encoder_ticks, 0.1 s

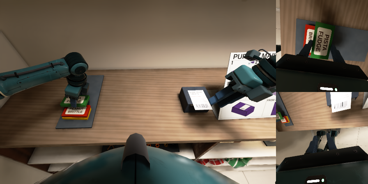R joints 25 66 -7 129 99 -97 47, 342 -253 217, 7 43 -90, 5 -90 -42, 30. L joints 72 45 -83 98 63 -100 139, 475 275 79, 3 34 -94, 100 -7 1, 61. Torso joints 458. Base. Head -1 48. Camera 108 -1 524, 67 -1 -74, -1 -100 0
2330,2793,1968,3511,3170,940,2581,30,2865,2555,1098,3164,2762,906,3627,61,458,0,0,2048,2039,2591

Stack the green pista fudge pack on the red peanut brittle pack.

2331,2793,1967,3510,3170,939,2581,30,2837,2583,1101,3229,2765,891,3685,52,458,0,0,2048,2038,2591
